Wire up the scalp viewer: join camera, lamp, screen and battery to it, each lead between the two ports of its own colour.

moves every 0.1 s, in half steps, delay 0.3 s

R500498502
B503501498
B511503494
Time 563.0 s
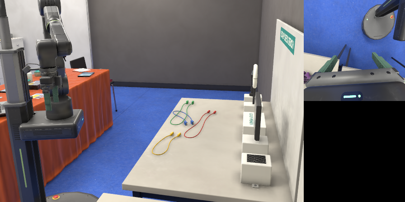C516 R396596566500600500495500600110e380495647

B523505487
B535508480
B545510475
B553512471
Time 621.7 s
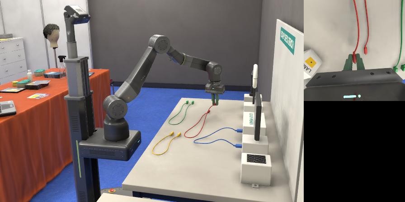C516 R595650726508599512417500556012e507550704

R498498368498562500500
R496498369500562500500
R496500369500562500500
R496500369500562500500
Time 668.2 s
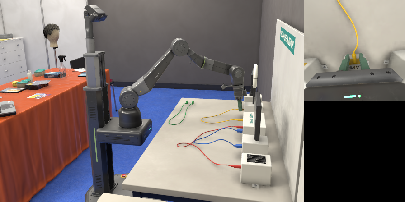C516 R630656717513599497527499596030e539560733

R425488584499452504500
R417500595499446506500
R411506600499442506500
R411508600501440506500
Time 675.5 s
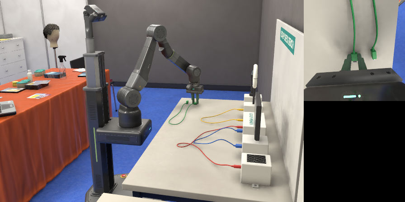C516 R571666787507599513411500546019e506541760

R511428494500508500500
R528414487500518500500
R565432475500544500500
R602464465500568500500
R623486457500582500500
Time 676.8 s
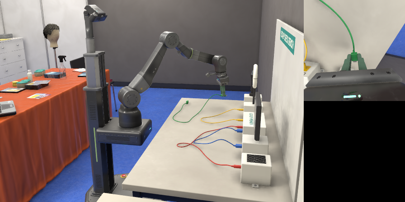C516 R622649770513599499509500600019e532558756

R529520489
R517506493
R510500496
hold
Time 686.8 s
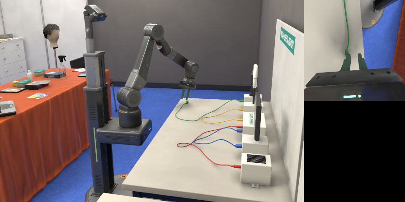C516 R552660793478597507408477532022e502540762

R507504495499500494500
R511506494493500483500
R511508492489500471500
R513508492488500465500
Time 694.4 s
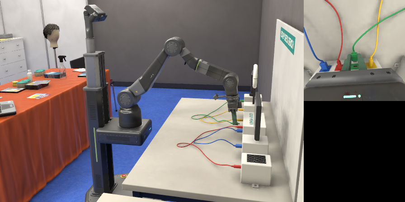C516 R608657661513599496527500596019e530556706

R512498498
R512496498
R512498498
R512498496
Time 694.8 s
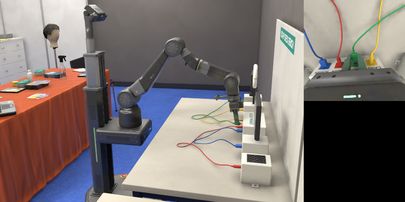C516 R611656659515599496527500596019e531557705

R515498495
R517500493
R521500492
R523500492
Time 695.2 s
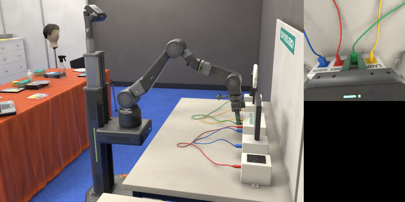C516 R613656659514599496527500596019e533559704

R523500492
hold
R512500496
R506500497
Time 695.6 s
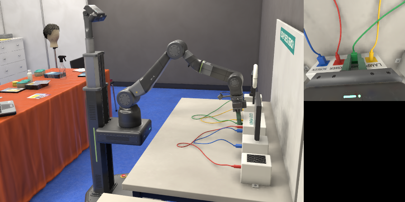C516 R614656659513599497527500596019e534561704

R502500498
R498500498
hold
hold
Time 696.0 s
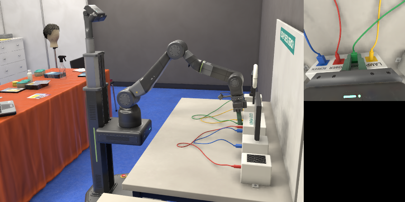C516 R614656659514599496527500596019e534560704

R498498500500500500500
hold
hold
hold
R498498500500500500514
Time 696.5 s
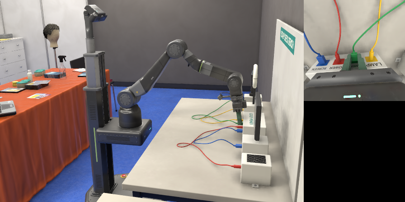C516 R614656659515599496527500596019e533559704

hold
hold
hold
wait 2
R494478501500500498500
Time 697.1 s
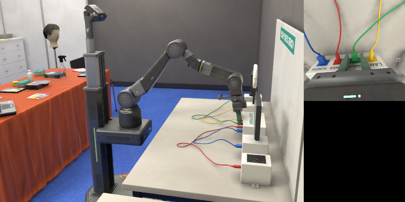C516 R614656659515599496527500596033e533559704

R487458506500500498540
R462446527498500498540
R440448551500500500526
R422448568500500500500
R413454575
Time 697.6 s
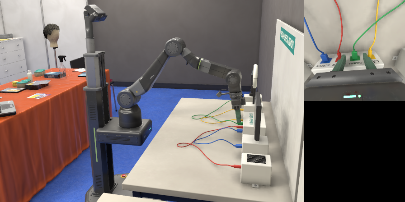C516 R609648662516599496527500596080e528554707

R408458580
R408460578
R419464571
R435470558
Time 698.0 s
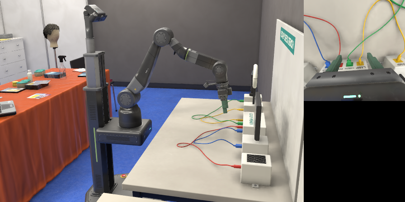C516 R593639676516599495527500596080e510540717

R456480540
R471488523
R484494513
R491494508
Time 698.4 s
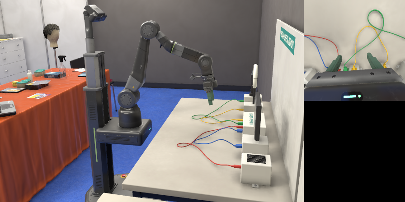C516 R578633689516599495527500596080e494532724

hold
hold
R498500500
hold
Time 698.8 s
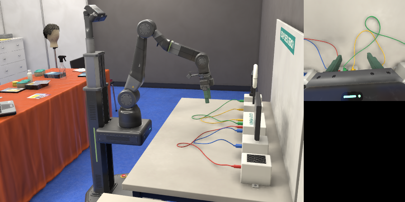C516 R577632690516599496527500596080e492532724

hold
hold
hold
hold
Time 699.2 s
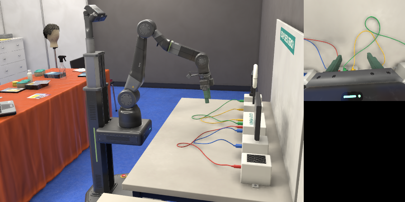C516 R576632690516599496527500596080e492532724

hold
hold
hold
hold
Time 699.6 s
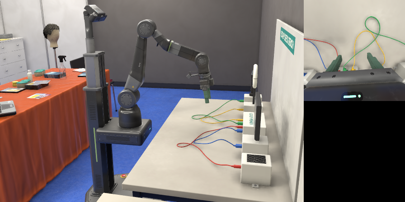C516 R576632690516599496527500596080e492532724

done
